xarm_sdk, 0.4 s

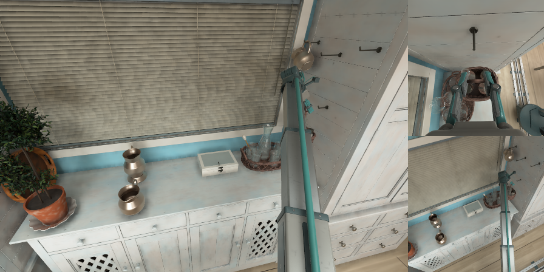R 938 -423 433, 10 -63 -77, -99 -16 0, 32. Base. Head -3 31. Camera 46 165 816, 86 -4 -51, -5 -100 0
arm.set_servo_cartesian([937.9, -423.2, 433.3, -180.0, -39.6, -80.6])
arm.set_gripper_position(287)
base.move(0.0, 0.0, 0.0)
head.move(-2.9, 30.8)

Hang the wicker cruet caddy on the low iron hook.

arm.set_servo_cartesian([942.4, -446.5, 435.4, -179.9, -39.8, -80.7])
arm.set_gripper_position(3)
base.move(0.1, -0.2, 0.0)
